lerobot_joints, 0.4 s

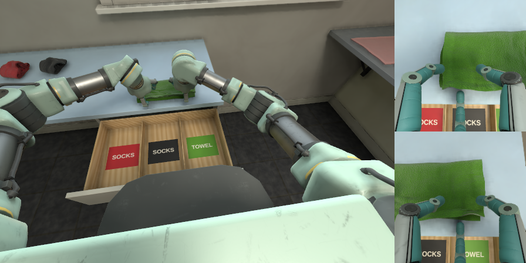R joints 64 9 -63 76 64 -102 -154, 673 -31 862, 53 1 -85, -42 -87 -26, 68, tips 0 -42 147, 37 21 147, -37 21 147. L joints 79 28 -90 86 -152 81 -17, 671 148 862, 53 1 -85, 44 -86 26, 69, tips 0 42 147, 37 -21 147, -37 -21 146. Torso joints 343. Base. Head -8 56. Camera 98 -9 1365, 55 -8 -83, -14 -99 0
{"right_j1.pos": 63.7, "right_j2.pos": 9.3, "right_j3.pos": -63.0, "right_j4.pos": 76.4, "right_j5.pos": 64.2, "right_j6.pos": -102.2, "right_j7.pos": -153.7, "right_grip.pos": 48, "right_thumb_x.pos": 0.0, "right_thumb_y.pos": -41.7, "right_thumb_z.pos": 146.6, "right_index_x.pos": 36.7, "right_index_y.pos": 21.2, "right_index_z.pos": 146.6, "right_middle_x.pos": -36.8, "right_middle_y.pos": 21.3, "right_middle_z.pos": 146.5, "left_j1.pos": 78.9, "left_j2.pos": 28.3, "left_j3.pos": -90.4, "left_j4.pos": 85.8, "left_j5.pos": -151.9, "left_j6.pos": 80.9, "left_j7.pos": -17.1, "left_grip.pos": 48, "left_thumb_x.pos": 0.0, "left_thumb_y.pos": 42.5, "left_thumb_z.pos": 146.7, "left_index_x.pos": 36.8, "left_index_y.pos": -21.1, "left_index_z.pos": 146.6, "left_middle_x.pos": -36.9, "left_middle_y.pos": -21.0, "left_middle_z.pos": 146.4, "t1.pos": 343.0, "forward.pos": 0.0, "left.pos": 0.0, "turn_left.pos": 0.0, "pan.pos": -8.1, "tilt.pos": 56.0}

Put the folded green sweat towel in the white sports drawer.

{"right_j1.pos": 63.2, "right_j2.pos": 8.8, "right_j3.pos": -63.6, "right_j4.pos": 74.0, "right_j5.pos": 62.3, "right_j6.pos": -99.0, "right_j7.pos": -155.6, "right_grip.pos": 34, "right_thumb_x.pos": 0.0, "right_thumb_y.pos": -29.1, "right_thumb_z.pos": 146.7, "right_index_x.pos": 26.3, "right_index_y.pos": 15.5, "right_index_z.pos": 146.7, "right_middle_x.pos": -26.6, "right_middle_y.pos": 15.5, "right_middle_z.pos": 146.6, "left_j1.pos": 77.6, "left_j2.pos": 27.6, "left_j3.pos": -90.3, "left_j4.pos": 83.6, "left_j5.pos": -152.1, "left_j6.pos": 79.2, "left_j7.pos": -17.2, "left_grip.pos": 35, "left_thumb_x.pos": 0.0, "left_thumb_y.pos": 30.0, "left_thumb_z.pos": 146.8, "left_index_x.pos": 26.4, "left_index_y.pos": -15.4, "left_index_z.pos": 146.7, "left_middle_x.pos": -26.6, "left_middle_y.pos": -15.2, "left_middle_z.pos": 146.5, "t1.pos": 343.1, "forward.pos": 0.0, "left.pos": -0.1, "turn_left.pos": 0.0, "pan.pos": -8.2, "tilt.pos": 56.0}
